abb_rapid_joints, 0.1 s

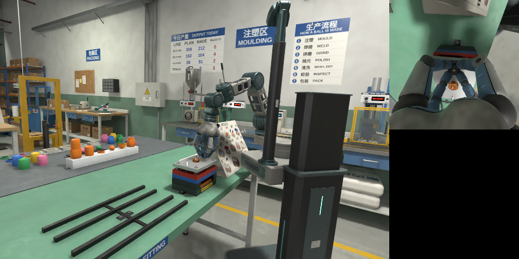R joints -3 -110 27 92 5 54 -72, 72 428 942, 0 12 -99, -100 0 0, 22, tips 0 -20 156, 20 0 156, 0 21 157, -21 0 156. Torso joints 580. Base. Camera -894 746 1207, 95 -26 -15, -26 -97 5
MoveAbsJ [-2.7,-109.8,26.7,92.5,4.7,54.2,-71.5], vmax, fine, tool0;
g_MoveTo 21.8;
Set_thumb [0.0,-20.3,155.9];
Set_index [20.4,0.0,156.0];
Set_middle [0.0,20.5,156.8];
Set_ring [-20.6,0.0,156.2];
Set_torso [580.3];
Set_base [0.0,0.0,0.0];

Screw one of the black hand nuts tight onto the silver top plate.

MoveAbsJ [-4.2,-111.2,28.0,90.8,10.3,56.5,-45.6], vmax, fine, tool0;
g_MoveTo 7.1;
Set_thumb [0.0,-2.5,146.1];
Set_index [-8.3,1.0,137.5];
Set_middle [0.0,-10.3,137.9];
Set_ring [7.7,0.0,139.1];
Set_base [-0.1,0.0,0.0];
